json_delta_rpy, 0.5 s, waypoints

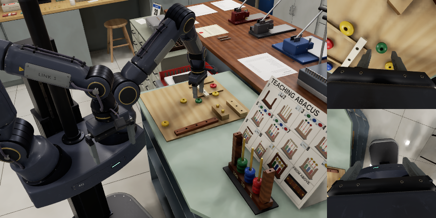R 308 16 1040, 0 0 -100, 0 -100 0, 110. L -5 659 803, 0 0 -100, 29 -96 0, 52. Base. Camera 927 -244 1613, -67 48 -57, 63 77 -9

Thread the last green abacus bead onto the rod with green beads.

{"right": {"rotation": {"roll": 0.1, "pitch": 0.0, "yaw": 0.0}}, "left": {"position": {"x": 0.4, "y": -0.2, "z": -39.8}, "rotation": {"roll": -0.1, "pitch": 0.0, "yaw": 0.0}, "grip": 0.11}}
